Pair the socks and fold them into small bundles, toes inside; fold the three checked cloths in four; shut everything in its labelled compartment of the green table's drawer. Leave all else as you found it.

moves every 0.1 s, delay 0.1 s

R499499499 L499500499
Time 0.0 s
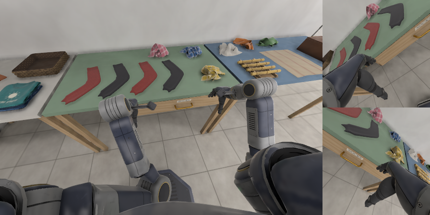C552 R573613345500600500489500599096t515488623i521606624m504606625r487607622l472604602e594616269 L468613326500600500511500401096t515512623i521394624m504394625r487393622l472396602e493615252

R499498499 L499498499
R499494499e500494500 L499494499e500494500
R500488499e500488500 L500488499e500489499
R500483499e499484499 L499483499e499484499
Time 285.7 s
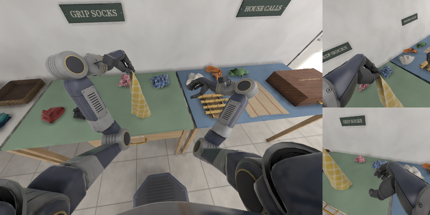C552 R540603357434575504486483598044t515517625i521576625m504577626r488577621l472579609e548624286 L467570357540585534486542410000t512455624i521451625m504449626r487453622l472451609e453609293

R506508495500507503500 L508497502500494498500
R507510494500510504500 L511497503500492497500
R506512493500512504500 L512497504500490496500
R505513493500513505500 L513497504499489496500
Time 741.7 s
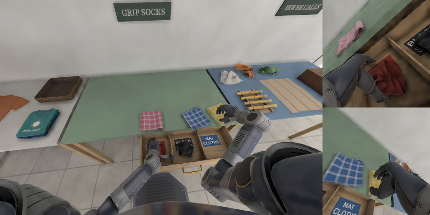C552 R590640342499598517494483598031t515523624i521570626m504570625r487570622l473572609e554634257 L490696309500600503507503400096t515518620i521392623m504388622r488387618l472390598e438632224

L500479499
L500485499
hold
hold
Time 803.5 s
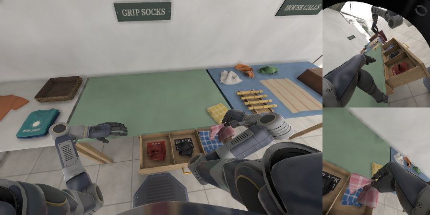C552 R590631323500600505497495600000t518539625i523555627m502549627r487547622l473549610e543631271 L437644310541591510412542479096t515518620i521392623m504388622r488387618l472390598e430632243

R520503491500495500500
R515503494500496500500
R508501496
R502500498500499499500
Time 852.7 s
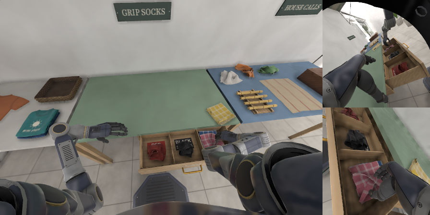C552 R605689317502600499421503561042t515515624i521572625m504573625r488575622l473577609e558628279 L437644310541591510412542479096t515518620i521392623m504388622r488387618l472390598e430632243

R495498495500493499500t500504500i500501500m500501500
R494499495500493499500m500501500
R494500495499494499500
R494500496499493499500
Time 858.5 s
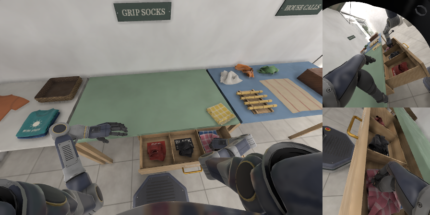C552 R595702310507600498405507530000t513543624i521547625m504550625r488546622l472549609e554630273 L437644310541591510412542479096t515518620i521392623m504388622r488387618l472390598e430632243

hold
hold
R501497499
R502495500
R504493501500499500500
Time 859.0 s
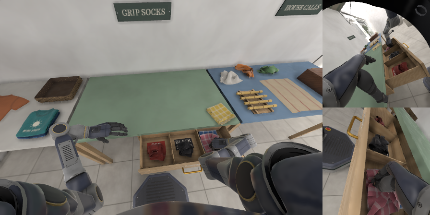C552 R595701310507600498405508530000t513543624i521547625m504550625r488546622l472549609e554630273 L437644310541591510412542479096t515518620i521392623m504388622r488387618l472390598e430632243

R505492501500499499500
R506492501500499498500
R507493501500498498500
R509493501
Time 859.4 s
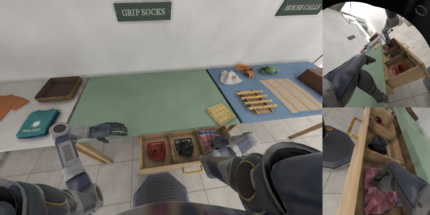C552 R598698310509600498405509528000t513543624i521547625m504551625r488546622l472549609e555630274 L437644310541591510412542479096t515518620i521392623m504388622r488387618l472390598e430632243

R510494501499499498500
R511495502499498498500
R510496502500498498500
R510497502500499498500
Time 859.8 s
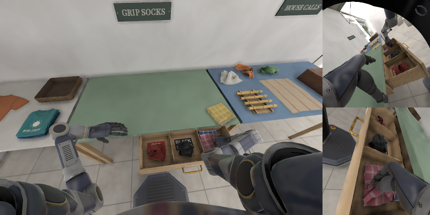C552 R602696311512599497404512526000t513543624i521547625m504551625r488546622l472549609e557629277 L437644310541591510412542479096t515518620i521392623m504388622r488387618l472390598e430632243

R510498502499500498500
R511499501499500497500
R511500502
R510501502500500498500
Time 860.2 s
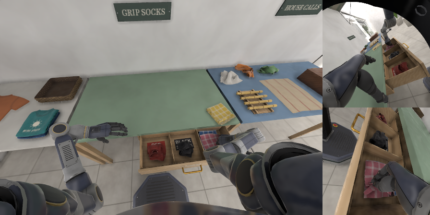C552 R607695312515599496405516525000t513543624i521548625m504551625r488546622l472549609e560628279 L437644310541591510412542479096t515518620i521392623m504388622r488387618l472390598e430632243

R510500501500500497500
R508500502
R506500501500500499500
hold
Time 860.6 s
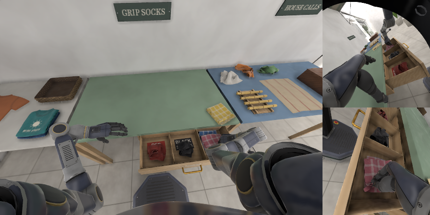C552 R611696313518598496405518525000t513543624i521548625m504551625r488546622l472549609e563626280 L437644310541591510412542479096t515518620i521392623m504388622r488387618l472390598e430632243

hold
hold
R500501500500499499500
R500503500499498498500
R500504501499498498500
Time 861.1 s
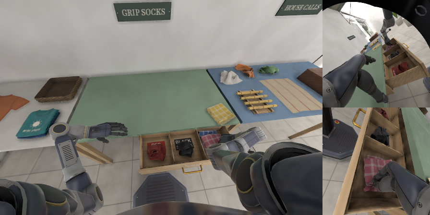C552 R612696313519598495405519524000t513543624i521548625m504551625r488546622l472549609e563626281 L437644310541591510412542479096t515518620i521392623m504388622r488387618l472390598e430632243

R500504501500497497500
R501504501500497497500
R501505500500497497500
R500504500500498498500
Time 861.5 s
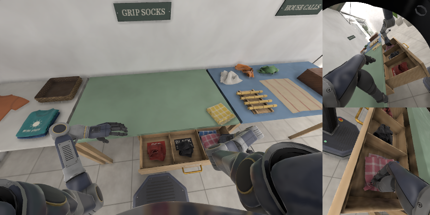C552 R612698314523597495405524520000t513544624i521548625m504551625r488546622l472549609e563626280 L437644310541591510412542479096t515518620i521392623m504388622r488387618l472390598e430632243

R500503500500498498500
hold
hold
hold
R501500500t506531484i498484492m501490495r500501500
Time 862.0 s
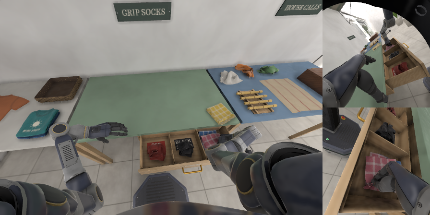C552 R613700315525597496405526518000t512544624i521548625m504551625r488546622l472549609e562627280 L437644310541591510412542479096t515518620i521392623m504388622r488387618l472390598e430632243

R503500500499499500500t505519491i499493496m501496497r499505500l499505501
R504500500499499499500t503500498i500507500m501505499r500508500l499511501
R504500501t503489500i501513500m501510500r500512500l500512500
R504500501500499499500t503487501i499513501m500509501r501508500l500507500
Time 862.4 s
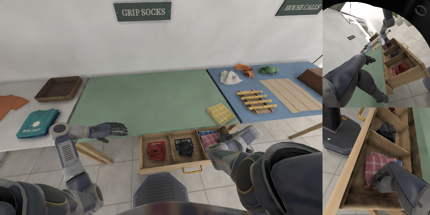C552 R614700315526596495405527517000t513543623i522552625m504554624r487552622l472556610e563626281 L437644310541591510412542479096t515518620i521392623m504388622r488387618l472390598e430632243

R504500500t502488501i499510500m500507501r500507500l501506499
R503500500500499499500t500496501i499503501m500502501r500504500
R503500500i500499500
R504500500500499499500t500502500i501500500m500499500r500499500l500498500
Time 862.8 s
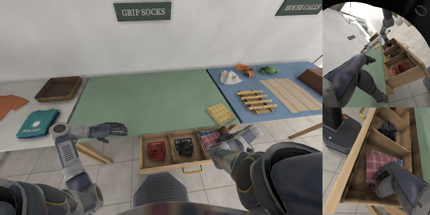C552 R616700315527596495405528515017t515531624i521563626m504562626r488561622l473564609e565625282 L437644310541591510412542479096t515518620i521392623m504388622r488387618l472390598e430632243

R504499500t500508498i500497499m500497499r500495500l500494500
R502499500
Rt500504499i500499499
hold
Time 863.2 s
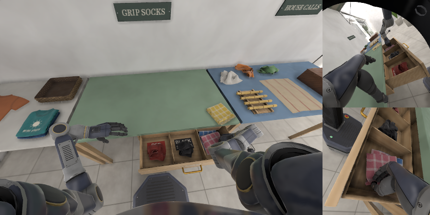C552 R617700315528596495405528515007t515538623i521560625m504559625r488557622l473558609e566625282 L437644310541591510412542479096t515518620i521392623m504388622r488387618l472390598e430632243

Rt500498501i500501501
R500499499500500499500t500497501i500501501m500501500
R501499499500500498500
R502498499500500497500r500499500
R503496499500500495500
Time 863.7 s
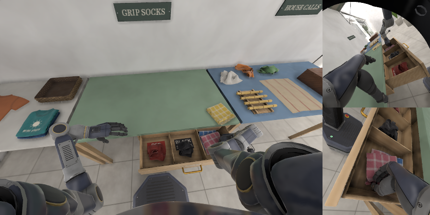C552 R617700315529595495406530515010t515535624i521561625m504560625r488557622l473558609e565625282 L437644310541591510412542479096t515518620i521392623m504388622r488387618l472390598e430632243

R504494499499500494500
R503491499499501496500
R501488499500502498500
R500487499500503500500t500497500m500501500r500506500l500506500
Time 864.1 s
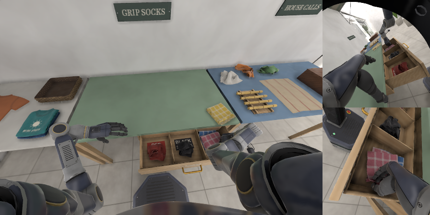C552 R619698315536593494408536515011t515535624i521561625m504560625r488556622l473558609e563626281 L437644310541591510412542479096t515518620i521392623m504388622r488387618l472390598e430632243

R500486499500505501500
R500485501501507503500
R499484501502508505500
R498483502502509505500
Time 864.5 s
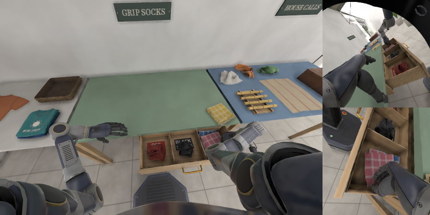C552 R619692315534594492409535522014t515532624i521561625m504561625r488561622l473564609e562626281 L437644310541591510412542479096t515518620i521392623m504388622r488387618l472390598e430632243

R498482503501510505500
R497482504501510505500e501495510
R498482503502510505500
R498482504503510506500
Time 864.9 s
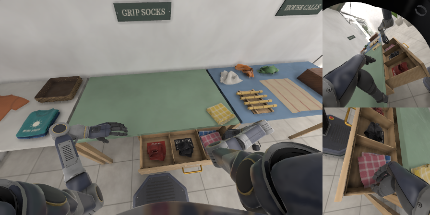C552 R618684317525596490411527536014t515532624i521561625m504561625r488562622l473564609e563625284 L437644310541591510412542479096t515518620i521392623m504388622r488387618l472390598e430632243

R498482504503509506500
R498482505503509505500
R498481507503509505500
R498481507503509505500
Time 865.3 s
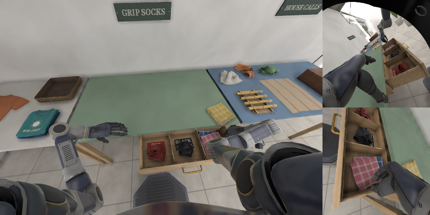C552 R617676319516598492415518549014t515532624i521561625m504561625r488562622l473564609e564623286 L437644310541591510412542479096t515518620i521392623m504388622r488387618l472390598e430632243

R498482507503509505500
R499486506502507504500
R499490504501505503500
R499494502
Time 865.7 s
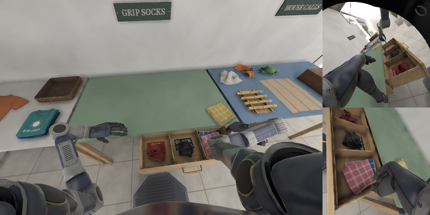C552 R616669323508600494421510560014t515532624i521561625m504561625r488562622l473564609e565621289 L437644310541591510412542479096t515518620i521392623m504388622r488387618l472390598e430632243

hold
R500499500501500500500
hold
R500499499t500495500i500505500m500505500r500505500l500505500
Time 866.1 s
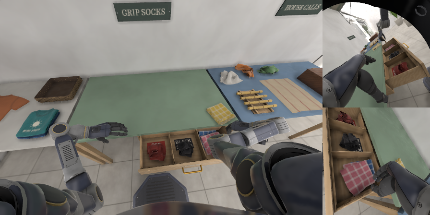C552 R615668324506600495422508562014t515532624i521561625m504561625r488562622l473564609e565621290 L437644310541591510412542479096t515518620i521392623m504388622r488387618l472390598e430632243

R500495502500501500500t500486500i500514500m500513500r500513500l500512501
R499490507500503501500t500479500i500520500m500520500r500518500l500519501
R499485512501504501500t500475500i500525500m500522500r500523500l499523499
R499483515502505501500m500517500r500517500l500517498
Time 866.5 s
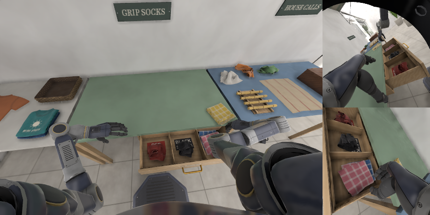C552 R615666325506600495423508564039t515520624i521574625m504573625r488574622l472576610e565620291 L437644310541591510412542479096t515518620i521392623m504388622r488387618l472390598e430632243

R500483517502506502500t500490500m500511500r500512500
R500486518501506502500
R499490519501506501500l500502499
R498494520502506501500e498492511
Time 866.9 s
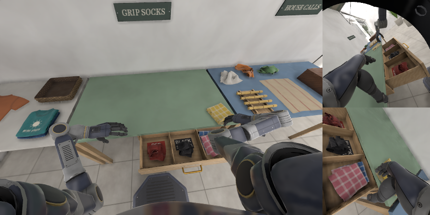C552 R615659333503600497429504570074t515502624i521592625m504591625r488592622l472592608e566617295 L437644310541591510412542479096t515518620i521392623m504388622r488387618l472390598e430632243

R499496522502505501500
R499498523501504501500
R498498523501504501500
R498498524502504501500
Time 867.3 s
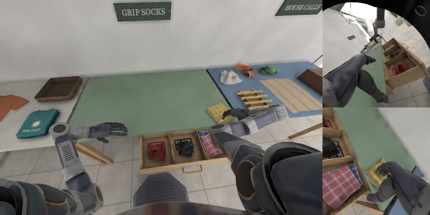C552 R615657343501600498435502576075t515502624i521592625m504592625r488593622l473591609e566613299 L437644310541591510412542479096t515518620i521392623m504388622r488387618l472390598e430632243

R499498524502504500500
R499499524501504500500
R498499524501504501500
R498499523502505501500
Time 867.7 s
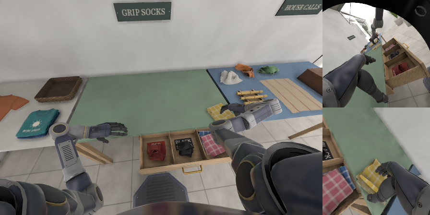C552 R614657354500600500439500579075t515502624i521592625m504592625r488593622l473591609e566610302 L437644310541591510412542479096t515518620i521392623m504388622r488387618l472390598e430632243

R499500522
R498502521501502500500
R498507520501502500500
R498511518501502499500
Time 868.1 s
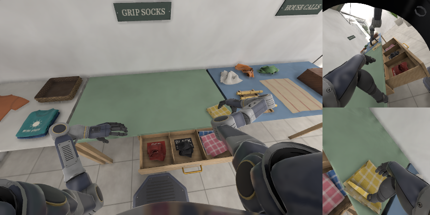C552 R614658364498600501444498582075t515502624i521592625m504592625r488593622l473591609e568606305 L437644310541591510412542479096t515518620i521392623m504388622r488387618l472390598e430632243

R498511514
R498508509
R499504504
R500500501500500500500
